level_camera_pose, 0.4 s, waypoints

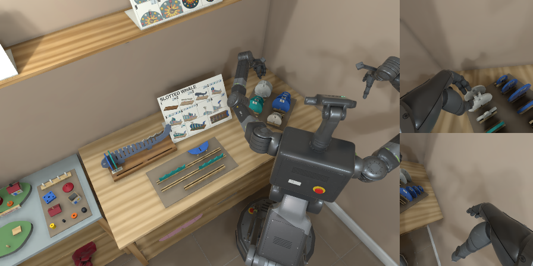R 725 904 947, 0 100 0, 37 0 93, 96, tips 15 -12 123, 21 106 124, 4 106 125, -13 107 122, -28 104 102. L 344 1178 1378, 28 94 -18, -55 0 -83, 19, tips 15 -29 125, 24 -64 125, 6 -63 125, -10 -40 66, -21 -39 60. Base. Camera 1360, -4 79 62, 100 4 0
R681726487500600500537500593096t500500500i500500500m500500500r500500500l500500500 L586794594528594482445500417019t500500500i500500500m500500500r500500500l500500500 B500500500

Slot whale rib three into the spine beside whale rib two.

L586808596536592482454500411019
